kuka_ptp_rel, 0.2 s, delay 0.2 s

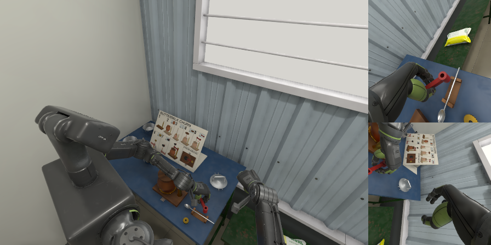R joints 88 71 -90 104 98 -37 -49, 543 -281 282, 50 -6 -87, 35 93 13, 40, tips 15 19 124, 24 74 126, 6 74 125, -10 40 66, -22 39 59. L joints 59 5 -89 92 25 -73 68, 441 -122 82, 0 0 -100, -91 40 0, 8, tips 15 -34 124, 24 -58 125, 6 -58 125, -10 -42 56, -22 -41 51. Torso joints 457. Base. Camera 6 -424 961, 56 59 -58, 73 -68 2

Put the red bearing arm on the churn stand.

R: PTP_REL {A1 0.05, A2 0.01, A3 0.03, A4 0.00, A5 0.04, A6 -0.07, A7 -0.01}
R: GRIP(40.2)
L: PTP_REL {A1 1.92, A2 2.45, A3 -0.96, A4 3.33, A5 3.86, A6 3.76, A7 -6.05}
L: GRIP(0.0)
